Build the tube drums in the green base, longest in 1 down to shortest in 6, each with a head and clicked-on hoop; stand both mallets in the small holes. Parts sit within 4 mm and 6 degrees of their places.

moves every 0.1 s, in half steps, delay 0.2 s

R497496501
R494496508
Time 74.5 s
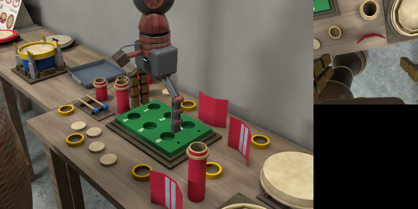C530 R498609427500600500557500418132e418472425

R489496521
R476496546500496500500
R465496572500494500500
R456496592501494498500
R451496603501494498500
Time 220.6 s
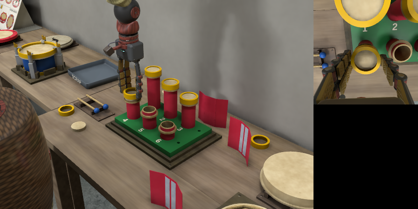C530 R475645533500600500568500427060e431492487

R499508497
R499508497
R499512497
hold
hold
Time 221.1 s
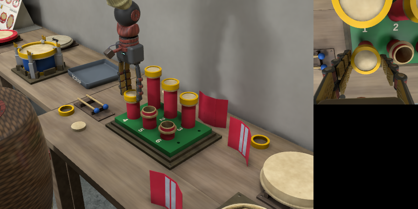C530 R475647533500600500568500426060e431493488

hold
R500504496
R498498495
R498492495
R497488497
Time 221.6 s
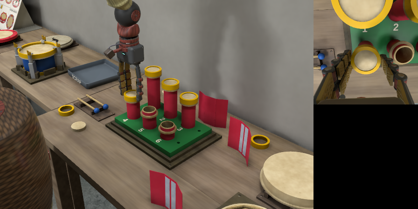C530 R475647533500600500568500427060e432494488

R499486497
hold
hold
hold
hold
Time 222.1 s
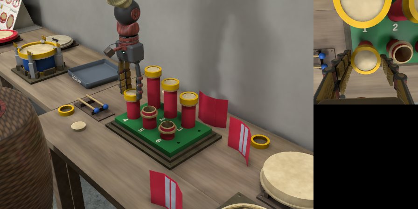C530 R475646533500600500568500427060e431492487

R499504497
R499508497500500500510
hold
hold
hold
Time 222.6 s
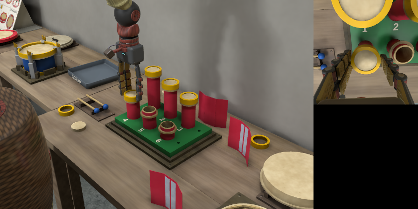C530 R475647533500600500568500426060e431493488

hold
hold
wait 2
R499498497500500500512
hold
hold
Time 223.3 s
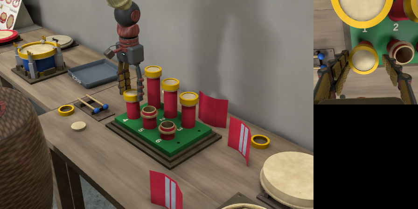C530 R475648533500600500568500426070e431493488

hold
hold
hold
hold
hold
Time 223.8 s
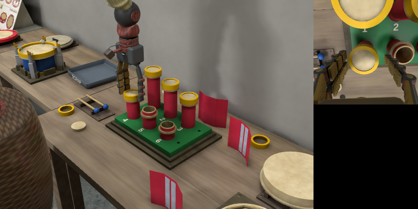C530 R475648533500600499568500426082e431493488

hold
hold
hold
R497482497
R493468497
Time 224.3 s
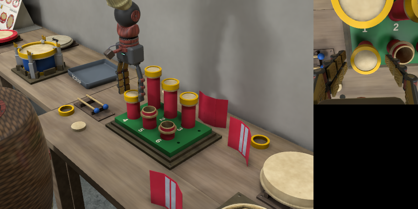C530 R475648533500600500568500426082e431493488

R471452496503498499500
R442452492502496501485
R414472491500494500500
R399506491500492500500
R395534491499492502500
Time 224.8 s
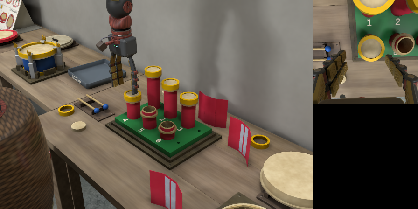C530 R465639532501600501569500428082e423485484

R398546493499492502500
R403552493499492502500
R404558491501492503500
R408562491502494501500
R414566491502494501500
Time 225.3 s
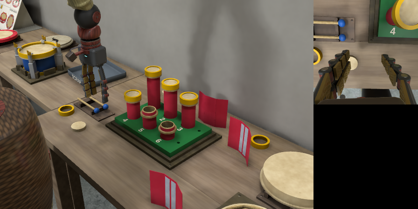C530 R440651531501600499574499433067e414488489

R431570494
R451566496501496503500
R473552497
R489532495
R497514497
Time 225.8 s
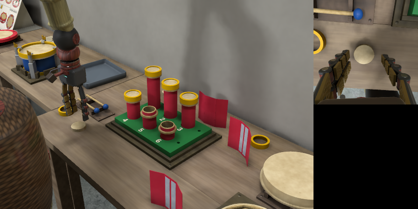C530 R424667530500600499577499436067e410497498

hold
hold
hold
hold
R501502498
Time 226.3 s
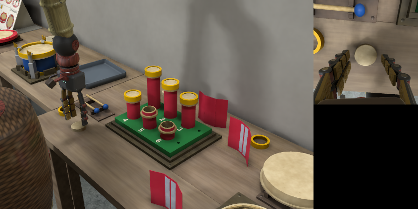C530 R424670529500600500577500436067e411501501

R499510497
R500520496
R500526496
R499522497
R500514500503500499485
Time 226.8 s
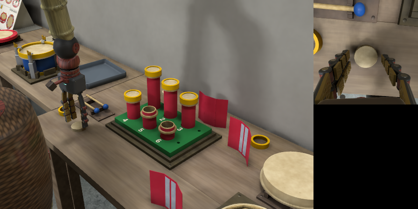C530 R424674529500600500577500436067e412504503

hold
R500500496
R499498497500500500500
hold
hold
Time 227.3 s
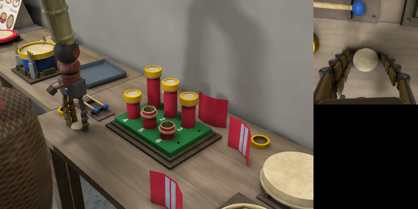C530 R424677529500600500577500436063e413506504

hold
hold
R500496496
hold
hold
hold
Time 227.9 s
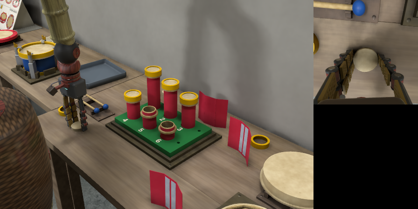C530 R424677529500600500577500436052e413506504

R502484496
R508468492500498500500
R525444483500492500500
R543432471500486500500
R565428461500480500500
R579434454500476500500
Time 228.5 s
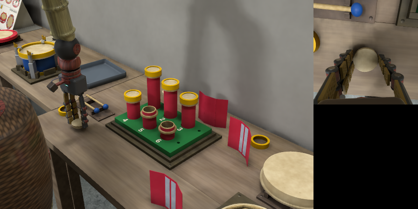C530 R427669528500600500579500439052e414498497

R593442457498472499500
R597450462498472499500
R601454468498470499500
R604454471498470499500
R605454478499470497500
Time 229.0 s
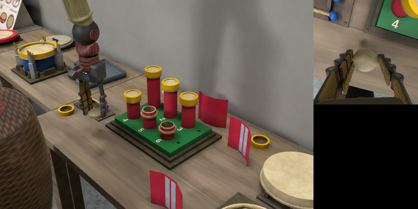C530 R446656519500600501589501455052e421490486

R606456483499470497500
R608460492499470497500
R610468498498470499500
R599488504498474499500
R583508505499478497500
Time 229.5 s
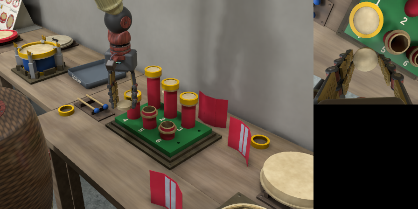C530 R472645514500600501598501480052e430487477

R549522504499486497500
R522522501
R503514497501498498500
R499502497
hold
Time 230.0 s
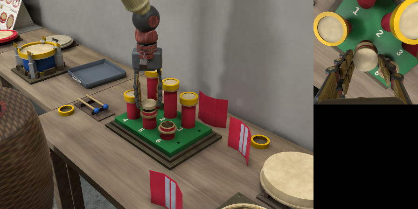C530 R490648516499600500600501496052e440494479

hold
hold
hold
hold
hold
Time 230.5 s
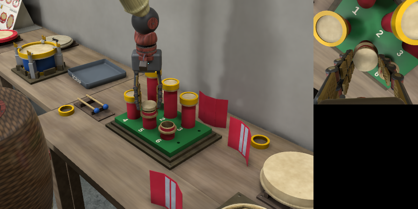C530 R490648516500600500600500496052e440494479

R499502497
R499506497
R499512497
R499512497
R499514497
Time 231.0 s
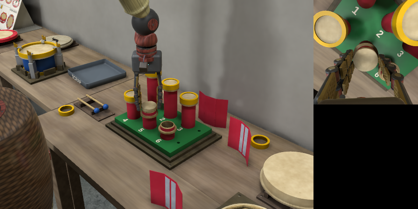C530 R490650516500600500600500496052e440495479

R500510496500500500510
R500504496
hold
hold
hold
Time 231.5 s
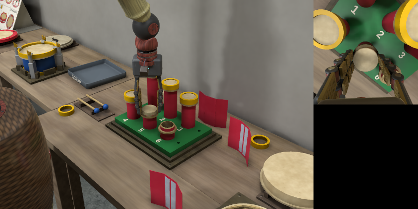C530 R490652516500600500600500496053e441496480

hold
hold
hold
R496484498
R494468499500500500512
R485440504
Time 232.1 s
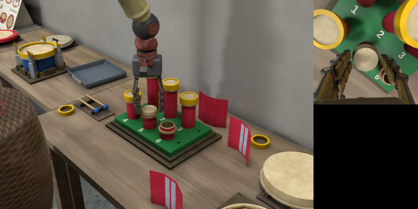C530 R490652516500600500600500496063e441496480

R472422510500502500500
R448422523
R424440535500504500500
R409468543
R405488548501504503500
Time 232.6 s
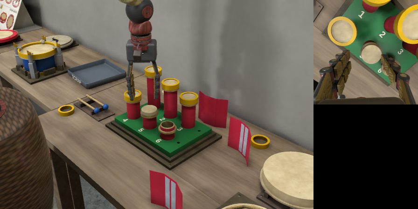C530 R482637519501600500600499495072e429485477

R401508548501504503500
R401518548501506503500
R401526547
R404528546502504501500
R404534546502504501500
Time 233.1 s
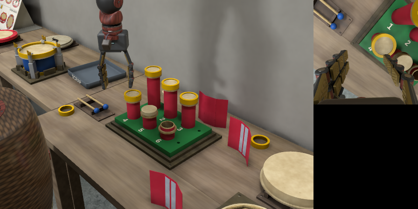C530 R458637532501600500600499491075e418483484

R404538546501504503500
R407542545501504503500
R408544545502504501500
R408546545502504501500
R407546543501504503500
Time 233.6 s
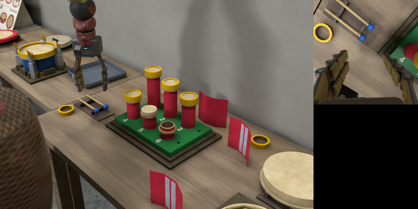C530 R434647544501600499599499487075e409489495

R410550542501504503500
R413552541502504501500
R427556534
R442554527504502502500
R468546514
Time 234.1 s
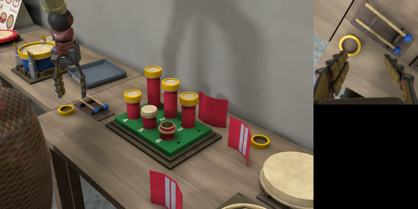C530 R412660555501600499599499484075e399498508

R485532504
R496516498
hold
hold
hold
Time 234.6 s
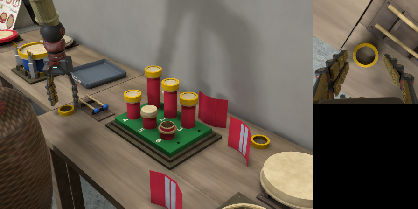C530 R406669558500600500599500483075e397504513

R499504497
R501512498
R501524498
R501530498
R499526497
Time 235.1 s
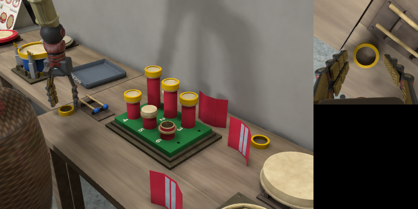C530 R406671558500600500599500483075e398507514

R500516496500500500477
R499506497
R500502496
hold
hold
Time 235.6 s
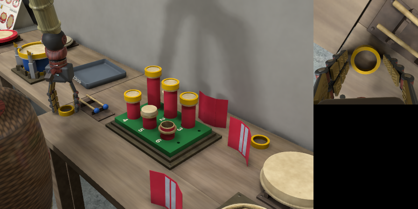C530 R406676558500600500599500483075e398510517

hold
hold
hold
hold
hold
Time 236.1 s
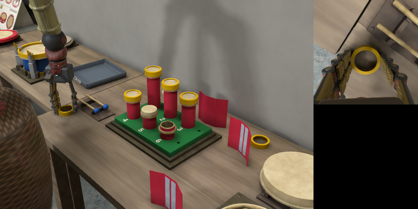C530 R406676558500600500599500483060e398510517

R500484496
R504468495
R518442488500498500500
R536424478
R555418469500496500500
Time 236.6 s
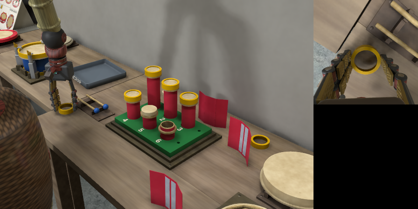C530 R407671557500600500599500484060e398506514

R569422462500494500500
R580432456498492499500
R587440455498492499500
R589446451498492499500
R591450452499492497500
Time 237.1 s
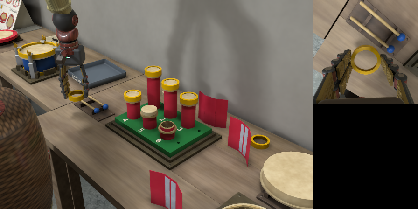C530 R425653548499600501599501489060e407492500

R591454450499492497500
R594456449498492499500
R597458448498492499500
R597462448499492497500
R597466448499490497500
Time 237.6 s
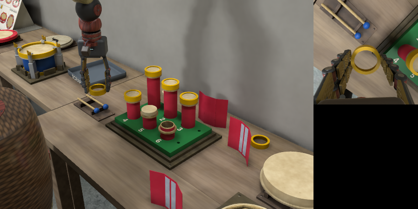C530 R448642537499600501600501496060e416485488

R597470448499490497500
R598474449498492499500
R599484447498492499500
R599500447498490499500
R596516450499492497500
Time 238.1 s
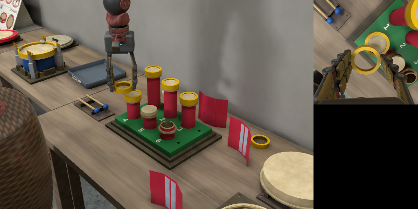C530 R473636525499600501600501504060e426484479

R575538458499494497500
R551554472499496497500
R524552484
R509536493
hold
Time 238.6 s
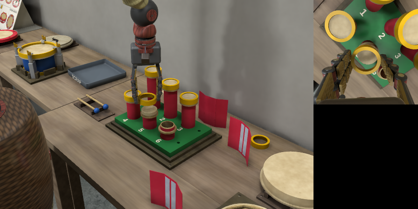C530 R489644516499600500600501508060e437490478

R497502497
hold
hold
hold
hold
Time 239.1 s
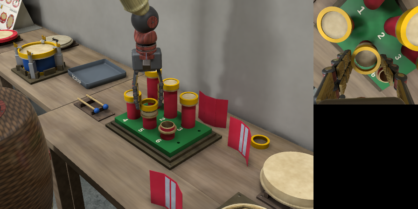C530 R490647516500600500600500509060e440493479

R499498497
R499502497
R499506497
R499510497
R499510497
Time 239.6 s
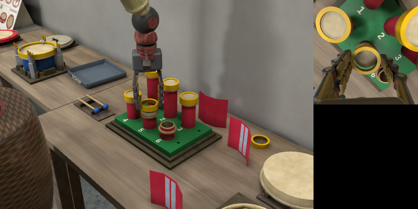C530 R490648516500600500600500509060e440493479

R499510497
R499508497
R499508497
R499508497
R499508497
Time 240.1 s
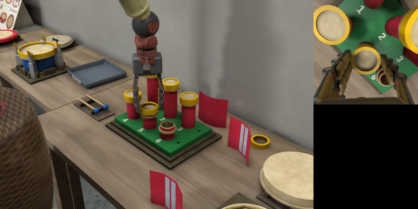C530 R490651516500600500600500509060e441495480

R499508497
R499510497
hold
R499510497
hold
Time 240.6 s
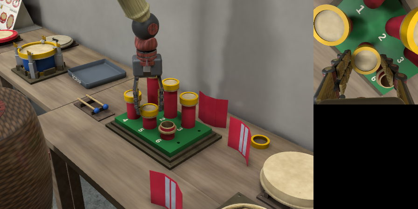C530 R490653516500600500600500509060e442497481

hold
R499504497
R499498497
R499492497
R498488495
R498486495
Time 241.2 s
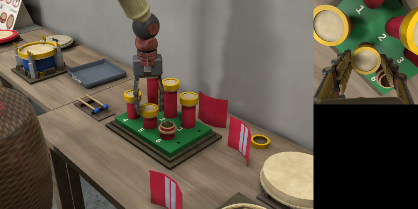C530 R490653517500600500600500509060e442496481

hold
hold
hold
hold
hold
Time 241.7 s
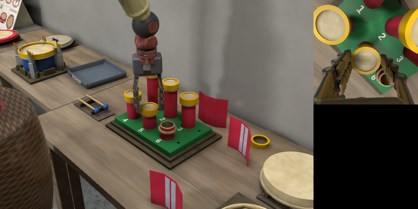C530 R490651516500600500600500508060e441495480

R499502497
R499508497500498500510
hold
hold
hold
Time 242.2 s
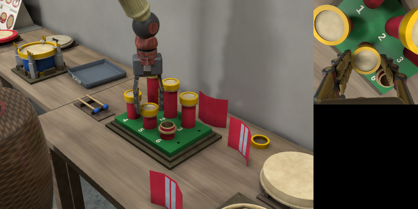C530 R490653516500600500600500509060e442496481

R497498497
hold
hold
hold
R501482498
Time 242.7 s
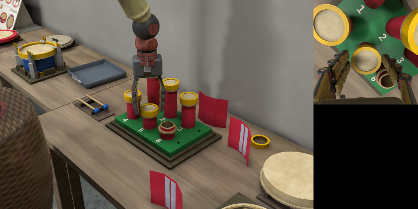C530 R490653516500600500600500509070e442496481

R500462500500502500500
R499430506501504498500
R498408514500508500497
R500396535502514501500
R503402558502522501500
R509424585502528501500
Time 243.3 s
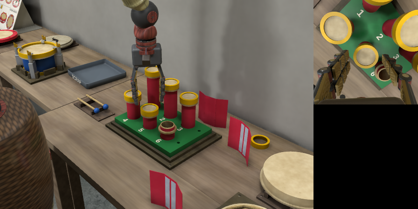C530 R490639519501600500600499505070e435487477

R513450601502534501500
R516474614503536499500
R522488616503536499500
R525500613504536500500
R528508610504534500500
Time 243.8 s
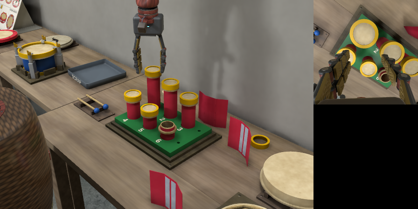C530 R492625543501600501598499479067e434489487

R529518609505532498500
R530528607505530498500
R531544600505528498500
R532558592504524500500
R530576581503522499500
